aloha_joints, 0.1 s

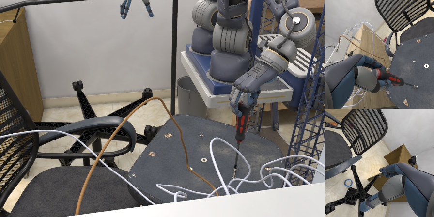R joints -19 -14 10 132 -29 32 50, 521 8 951, 0 0 -100, 100 0 0, 81, tips 13 -10 103, 18 89 104, 3 90 105, -11 90 102. L joints 53 24 -43 109 -114 -62 66, 338 582 877, 4 2 -100, -96 -28 -5, 22, tips 12 -20 104, 20 -53 105, 5 -55 105, -8 -36 47. Torso joints 360. Camera 650 1224 1289, -16 -84 -51, -98 18 1
[0.923, 0.415, -0.743, 1.910, -1.991, -1.080, 1.152, 0.27, 0.012, -0.020, 0.104, 0.020, -0.053, 0.105, 0.005, -0.055, 0.105, -0.008, -0.036, 0.047, -0.329, -0.241, 0.180, 2.302, -0.504, 0.559, 0.876, 1.00, 0.013, -0.010, 0.103, 0.018, 0.089, 0.104, 0.003, 0.090, 0.105, -0.011, 0.090, 0.102, 0.360]

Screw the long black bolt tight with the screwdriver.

[0.734, 0.299, -0.827, 2.079, -1.880, -0.671, 1.460, 0.08, 0.014, -0.042, 0.098, 0.018, -0.046, 0.103, 0.005, -0.040, 0.098, -0.008, -0.036, 0.047, -0.329, -0.241, 0.180, 2.302, -0.504, 0.558, 0.876, 1.00, 0.013, -0.010, 0.103, 0.018, 0.089, 0.104, 0.003, 0.090, 0.105, -0.011, 0.090, 0.102, 0.360]
